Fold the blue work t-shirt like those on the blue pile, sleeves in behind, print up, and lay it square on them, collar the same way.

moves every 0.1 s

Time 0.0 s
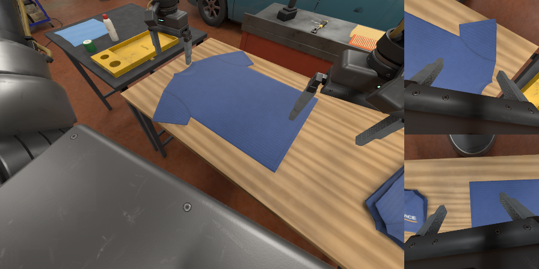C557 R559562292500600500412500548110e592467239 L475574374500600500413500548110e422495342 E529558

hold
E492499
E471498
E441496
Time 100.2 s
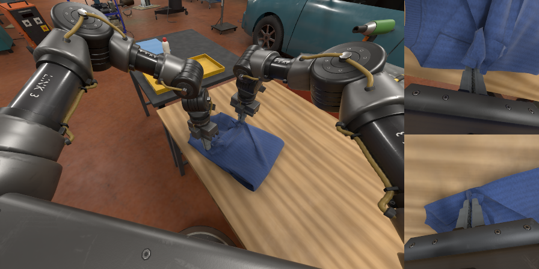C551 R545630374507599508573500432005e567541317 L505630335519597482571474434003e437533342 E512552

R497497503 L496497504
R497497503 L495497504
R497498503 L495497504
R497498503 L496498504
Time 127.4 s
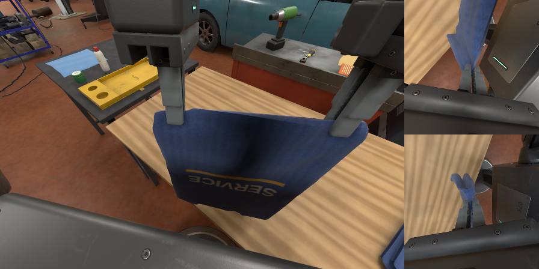C551 R542538280498598481490481402006e602472259 L491537286497598480490480403005e423472299 E512552

R499499490498505500500 L501499499499505499500
R500500493
L500500500500501500500
L500500500500501500500
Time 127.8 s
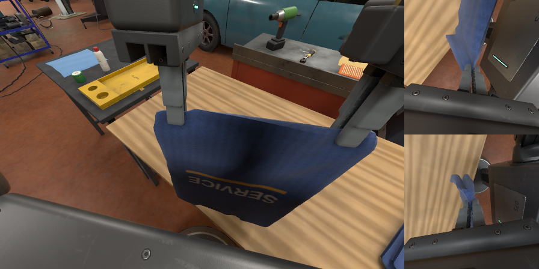C551 R542538277497598479485479403006e604474260 L491537285497598480485479403005e424471298 E512552

R499499501500501500500
hold
hold
hold
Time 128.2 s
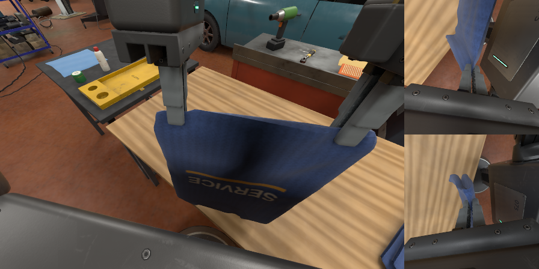C551 R542538278497598480485479403006e604474260 L491537285497598479485479403005e424471298 E512552

B500500499
B500500495
B500500490
R501500499 B500500484
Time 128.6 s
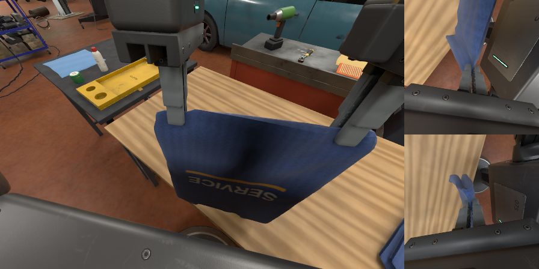C551 R542538278497598479485479403006e604474260 L491537285497598479485479403005e424471298 E512552

R501500499 B500500479
B500500474
B500500469
B500500463
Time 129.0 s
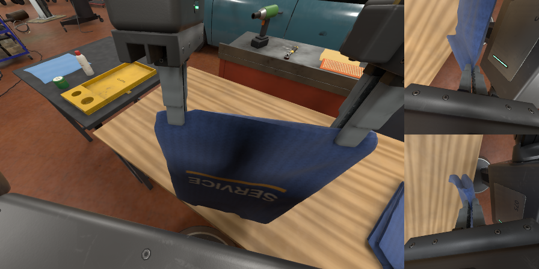C551 R542538277497598480485479403006e604474260 L491537285497598479485479403005e424471298 E512552

B500500459
B500500454
R501500499 B500500450
B500500445
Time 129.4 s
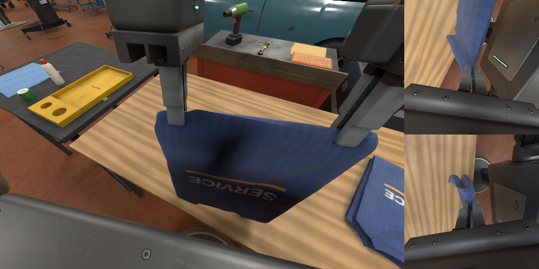C551 R542538277497598479485479403006e604474259 L491537285497598479485479403005e424471298 E512552

B500500442
B500500437
B500500433
L501500499 B500500431
